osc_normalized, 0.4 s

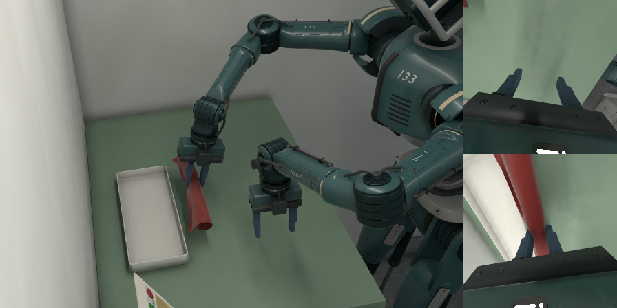R 580 -125 83, 22 -1 -97, -97 -2 -22, 25. L 432 117 94, -1 -1 -100, -100 0 1, 70. Base. Camera 743 1243 1099, -16 -81 -56, -98 21 -3

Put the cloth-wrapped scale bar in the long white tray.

[0.470, 0.067, -0.089, -0.002, -0.237, 0.004, 0.72, 0.000, 0.000, 0.000, 0.000, 0.000, 0.000, -0.27, 0.000, 0.000, 0.000]
